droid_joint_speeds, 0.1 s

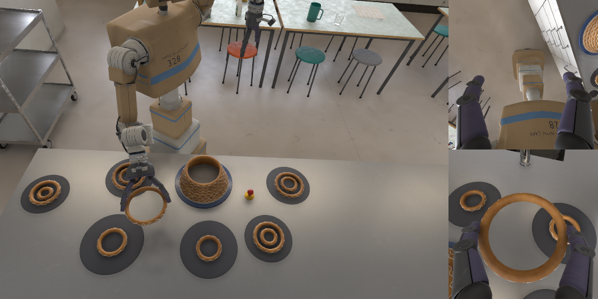R joints 9 21 29 118 38 -89 71, 371 -638 143, 52 -54 -66, -73 -69 -1, 126, tips 0 -77 145, 0 77 144. L joints 155 -15 -146 63 -41 86 -94, 398 70 413, 1 0 -100, 0 -100 0, 126, tips 0 75 146, 0 -74 147. Torso joints 578. Base. Camera 762 -926 994, -25 59 -77, 88 47 8

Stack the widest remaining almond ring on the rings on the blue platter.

[-0.23, -0.15, 0.28, 0.19, -0.23, -0.05, 0.10, 0.02, 0.000, 0.000, 0.000, 0.000, 0.000, 0.000, -0.01, -0.01, -0.02, -0.03, 0.01, 0.02, 0.00, 0.00, 0.000, 0.000, 0.000, 0.000, 0.000, 0.000, -0.003, 0.000, 0.000, 0.00]
